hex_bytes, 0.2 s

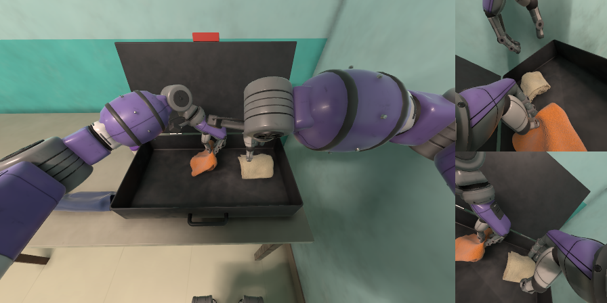R 66 319 289, -1 100 0, 24 0 97, 48, tips 15 15 124, 21 78 125, 4 78 125, -13 79 122. L -46 415 370, -7 100 0, -100 -7 -6, 2, tips 16 -31 124, 21 -47 125, 8 -48 126, -12 -47 122. Base. Head 0 49. Camera 520, 0 75 66, 100 0 0

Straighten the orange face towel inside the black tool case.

8008008008008008007F68008008008008008008008008008008008007FC9306D97FF81382EFFF800800800800800800800800800800800800800800800800800
